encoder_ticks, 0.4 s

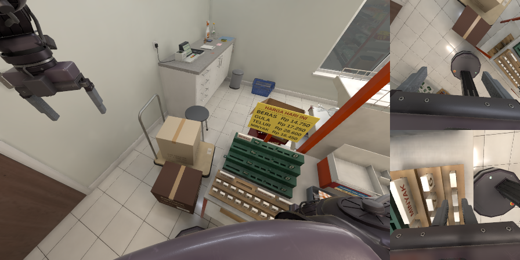R joints 44 98 -122 111 -12 -15 39, 109 -456 76, 0 0 -100, -76 65 0, 26. L joints 156 27 -139 94 -80 54 135, 474 227 596, 0 0 -100, 0 -100 0, 110. Torso joints 899. Base. Head -14 48. Camera 130 -20 829, 65 -16 -74, -24 -97 0
2546,3168,661,3313,1907,1883,2496,26,3819,2358,461,3118,1133,2659,3589,110,899,0,0,2048,1892,2593

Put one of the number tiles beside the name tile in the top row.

2523,3086,636,3248,1961,1885,2526,26,3822,2361,461,3121,1132,2658,3589,110,899,0,0,2048,1893,2593
